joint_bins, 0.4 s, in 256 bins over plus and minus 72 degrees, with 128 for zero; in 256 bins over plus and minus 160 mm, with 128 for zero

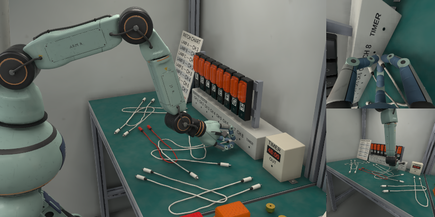R joints 15 60 97 -23 -46 -162, 662 -119 35, 86 4 -51, -51 14 -85, 7, tips 0 -13 143, 9 4 145, -10 5 145. Torso joints 280. Base. Camera 23 -1136 681, 32 86 -40, 94 -35 -2

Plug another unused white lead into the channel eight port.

128 129 124 127 131 130 31 128 129 127 126 127 126 130 128 126 128 128 128 128
